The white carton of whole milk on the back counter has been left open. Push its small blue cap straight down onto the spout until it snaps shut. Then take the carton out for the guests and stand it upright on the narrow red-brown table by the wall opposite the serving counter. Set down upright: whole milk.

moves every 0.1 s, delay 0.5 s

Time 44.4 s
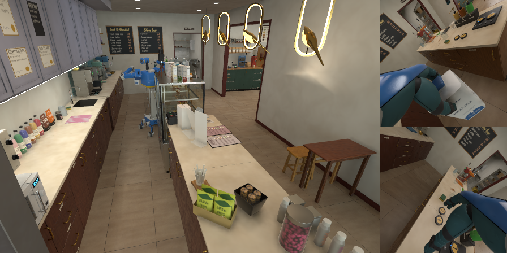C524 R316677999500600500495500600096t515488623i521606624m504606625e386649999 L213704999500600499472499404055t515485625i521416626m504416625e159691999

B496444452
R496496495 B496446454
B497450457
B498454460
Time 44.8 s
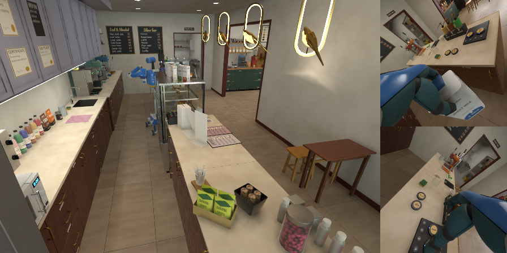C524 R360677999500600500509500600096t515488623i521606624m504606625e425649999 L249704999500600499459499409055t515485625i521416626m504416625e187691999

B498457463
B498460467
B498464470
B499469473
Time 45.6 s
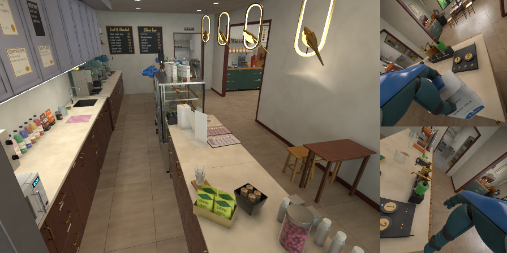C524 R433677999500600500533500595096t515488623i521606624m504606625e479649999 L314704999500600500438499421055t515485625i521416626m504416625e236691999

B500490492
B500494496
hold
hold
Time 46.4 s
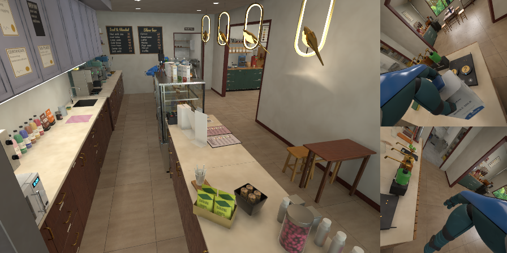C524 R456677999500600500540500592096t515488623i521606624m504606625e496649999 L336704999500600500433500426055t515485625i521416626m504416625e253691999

hold
B500498499
B500495497
B500492496
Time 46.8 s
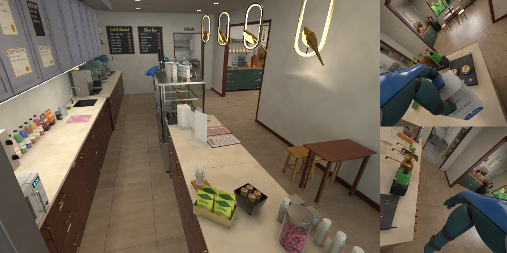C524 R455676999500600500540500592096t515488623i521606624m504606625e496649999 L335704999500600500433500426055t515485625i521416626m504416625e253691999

B500488494
B500484492
B500481490
B500477488
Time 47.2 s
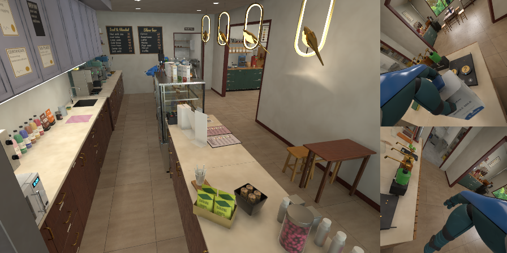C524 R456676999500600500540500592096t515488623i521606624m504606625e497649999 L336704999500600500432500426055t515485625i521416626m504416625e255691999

B500474486
B499470484
B499467482
B500464480
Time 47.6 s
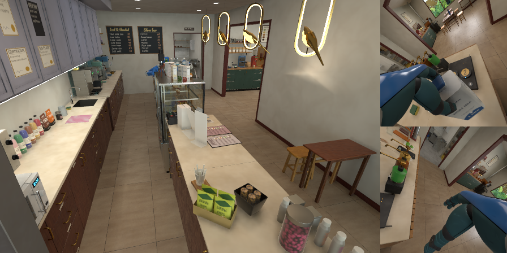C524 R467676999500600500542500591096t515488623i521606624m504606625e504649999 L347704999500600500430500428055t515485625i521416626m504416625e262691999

B500461479
B499458478
L502495498 B499455476
B499452474
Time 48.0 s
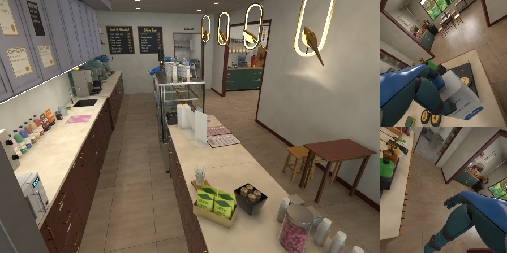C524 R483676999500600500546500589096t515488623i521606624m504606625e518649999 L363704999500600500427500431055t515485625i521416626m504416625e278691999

B499449472
B499447471
B499444470
B498441469
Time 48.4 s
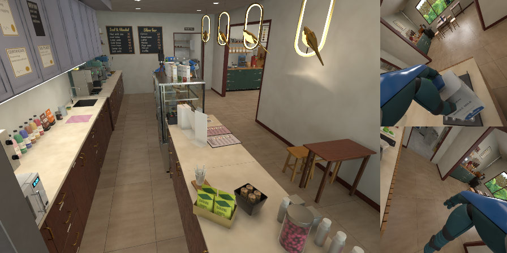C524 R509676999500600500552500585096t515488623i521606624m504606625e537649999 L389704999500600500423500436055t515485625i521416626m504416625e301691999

B498439468
B498437467
B499436465
B498432463
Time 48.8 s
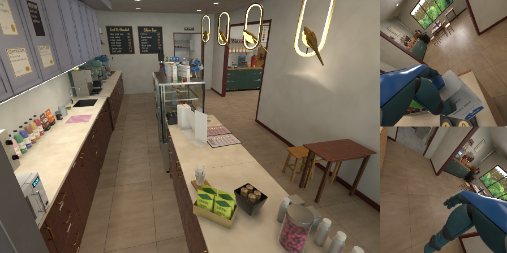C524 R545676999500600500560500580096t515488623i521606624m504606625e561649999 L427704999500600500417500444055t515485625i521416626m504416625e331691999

B498430463
B498430463
B498429461
B497427460
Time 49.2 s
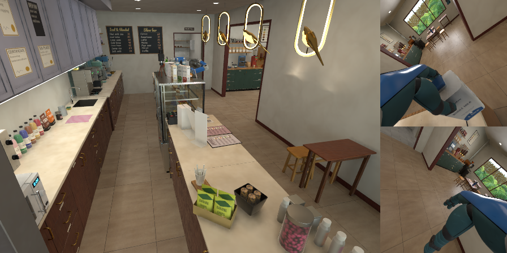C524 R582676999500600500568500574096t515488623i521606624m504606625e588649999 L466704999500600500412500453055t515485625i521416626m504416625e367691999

B497426460
B497424460
B498424459
B498422458
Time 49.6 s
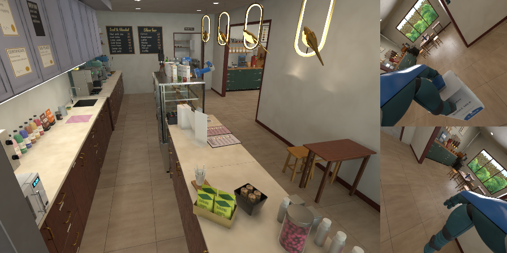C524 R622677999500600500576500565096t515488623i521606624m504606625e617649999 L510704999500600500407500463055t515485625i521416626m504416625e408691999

B497422458
B497421458
B497421458
B497421458
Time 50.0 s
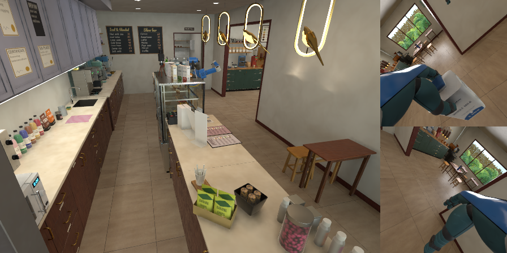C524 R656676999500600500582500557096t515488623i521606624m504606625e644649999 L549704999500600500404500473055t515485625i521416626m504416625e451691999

B497422458
B497422458
B498422458
B498422458
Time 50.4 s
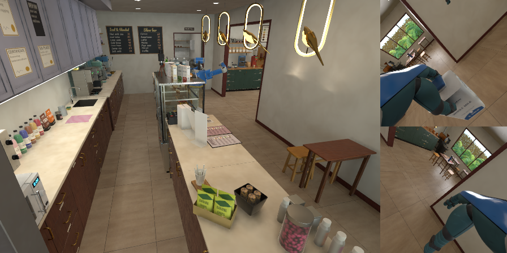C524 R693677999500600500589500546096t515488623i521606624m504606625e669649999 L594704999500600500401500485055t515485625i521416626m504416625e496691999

B497423458
B497424459
B498425460
B498426461
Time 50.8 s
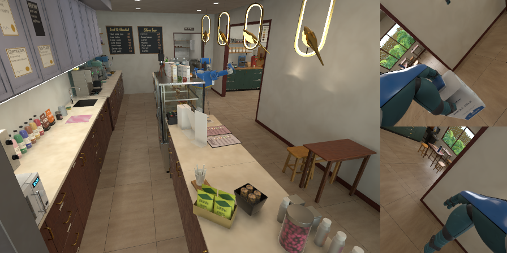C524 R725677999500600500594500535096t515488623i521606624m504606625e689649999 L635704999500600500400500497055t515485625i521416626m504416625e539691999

B497427461
B497430462
B498431463
B498432464
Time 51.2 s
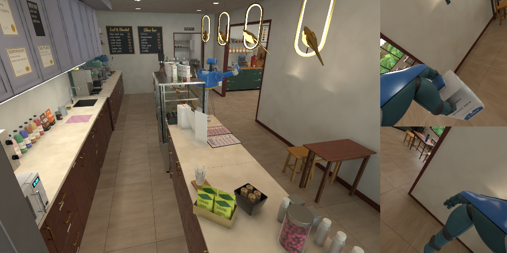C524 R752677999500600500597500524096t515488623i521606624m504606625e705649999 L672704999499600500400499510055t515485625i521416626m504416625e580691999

B498435465
B498437466
B499439467
B499441468
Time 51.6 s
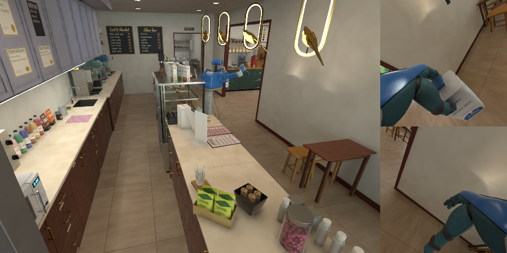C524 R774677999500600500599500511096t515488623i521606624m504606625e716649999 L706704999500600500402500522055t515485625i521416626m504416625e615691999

Lt502479496m499508499 B499444470
B498446471
B498450473
B499452474
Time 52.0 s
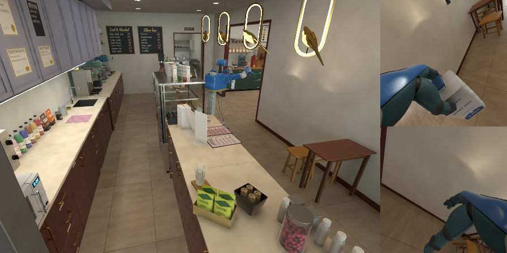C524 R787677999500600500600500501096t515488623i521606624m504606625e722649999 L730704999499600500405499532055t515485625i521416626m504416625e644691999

B500455476
B499458478
B499460479
B500465481
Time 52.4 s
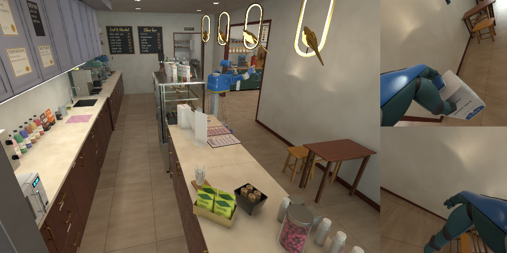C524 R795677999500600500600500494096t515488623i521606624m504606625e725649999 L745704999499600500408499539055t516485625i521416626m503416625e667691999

B500468482
B499471484
Lt500479496 B499474486
B500477488
